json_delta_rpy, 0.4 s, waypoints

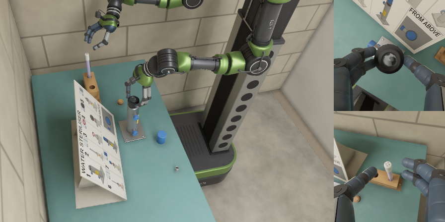R 612 -121 264, 70 33 -63, 42 -91 0, 40, tips 0 -29 145, 12 28 146, -12 28 146. L 484 189 214, 33 22 -92, 56 -83 0, 42, tips 0 30 146, 12 -29 147, -12 -28 146. Camera 675 982 1174, -25 -58 -78, -96 25 12

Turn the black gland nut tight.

{"right": {"position": {"x": 0.1, "y": 0.0, "z": -0.2}, "thumb": {"thumb_x": 0.0, "thumb_y": -0.2, "thumb_z": 0.0}, "index": {"index_x": 0.0, "index_y": 0.5, "index_z": 0.0}, "middle": {"middle_x": 0.0, "middle_y": -0.4, "middle_z": -0.1}}, "left": {"position": {"x": -0.1, "y": 0.1, "z": 1.0}, "rotation": {"roll": 0.0, "pitch": 0.0, "yaw": -0.7}, "grip": 0.48, "thumb": {"thumb_x": 0.0, "thumb_y": 10.5, "thumb_z": -0.1}, "index": {"index_x": 0.0, "index_y": -10.2, "index_z": -0.1}, "middle": {"middle_x": 0.0, "middle_y": -11.6, "middle_z": 0.0}}}
